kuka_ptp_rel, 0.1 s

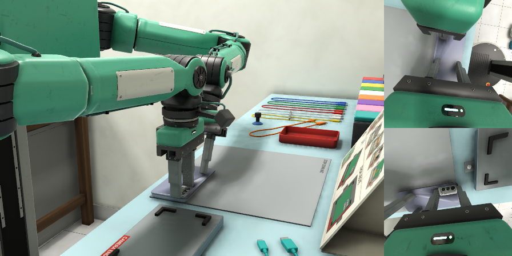R joints 83 35 -92 114 -99 87 -100, 499 -105 22, 1 0 -100, -1 -100 0, 45. L joints 78 32 -89 115 82 -64 -9, 480 -10 25, 0 -43 -90, -100 1 0, 40. Torso joints 542. Base. Camera 807 -786 337, -38 89 -26, 92 39 0

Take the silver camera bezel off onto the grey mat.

R: PTP_REL {A1 0.12, A2 0.00, A3 0.09, A4 0.14, A5 0.14, A6 0.13, A7 0.11}
R: GRIP(41.6)
